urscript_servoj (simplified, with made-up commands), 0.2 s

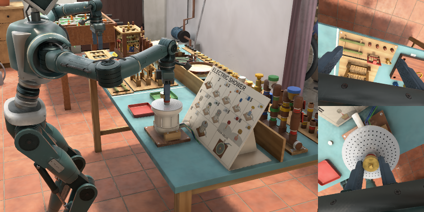R joints 88 64 -82 92 -90 97 45, 474 -377 186, -1 0 -100, -30 -95 0, 31. L joints 110 71 -92 122 -76 101 -128, 359 294 253, 0 0 -100, 0 100 0, 110. Torso joints 386. Base. Camera -124 -1718 791, 35 84 -41, 92 -39 0
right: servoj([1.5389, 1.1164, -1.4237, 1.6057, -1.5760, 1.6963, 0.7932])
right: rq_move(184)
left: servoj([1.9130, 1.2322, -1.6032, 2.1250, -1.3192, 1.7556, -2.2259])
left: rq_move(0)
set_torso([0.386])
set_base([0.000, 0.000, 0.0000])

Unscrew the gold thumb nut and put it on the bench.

right: servoj([1.5293, 1.1137, -1.4102, 1.6008, -1.5773, 1.6978, 0.2818])
right: rq_move(255)
left: servoj([1.9130, 1.2317, -1.6034, 2.1236, -1.3192, 1.7556, -2.2268])
set_base([0.000, 0.000, 0.0003])
